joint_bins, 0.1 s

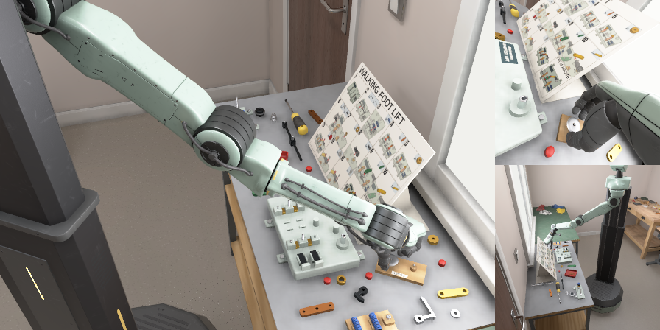R joints 89 47 25 41 -64 -86, 225 -659 36, 3 -1 -100, 95 -32 3, 39, tips 19 28 149, 31 86 150, 8 85 150, -13 49 80. Torso joints 735. Base. Camera -578 -664 965, 70 31 -65, 37 -93 -5

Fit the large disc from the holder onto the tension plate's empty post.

128 133 118 130 132 124 75 127 124 129 129 127 128 128 129 128 128 127 130 128 128 128 128
